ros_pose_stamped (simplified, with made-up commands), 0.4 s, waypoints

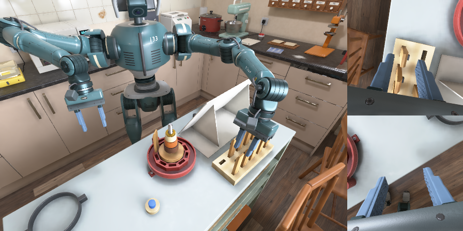R 484 -198 203, 30 6 -95, 18 -98 0, 55. L 657 285 166, 11 -21 -97, -88 -47 0, 34. Base. Camera 996 3 617, -77 13 -63, 18 98 -2
right_pose: {position: {x: 0.4843, y: -0.1985, z: 0.2029}, orientation: {x: -0.984, y: -0.090, z: -0.154, w: 0.015}}
right_gripper: {position: 0.0554}
left_pose: {position: {x: 0.6569, y: 0.2855, z: 0.1660}, orientation: {x: 0.850, y: -0.512, z: 0.105, w: 0.063}}
left_gripper: {position: 0.0338}
base: {forward: 0.0000, left: 0.0000, turn_left: 0.000}

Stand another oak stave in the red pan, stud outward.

right_pose: {position: {x: 0.4842, y: -0.1984, z: 0.2029}, orientation: {x: -0.984, y: -0.090, z: -0.154, w: 0.015}}
left_pose: {position: {x: 0.6568, y: 0.2857, z: 0.1527}, orientation: {x: 0.850, y: -0.512, z: 0.105, w: 0.063}}
left_gripper: {position: 0.0218}
base: {forward: -0.0001, left: 0.0001, turn_left: 0.000}
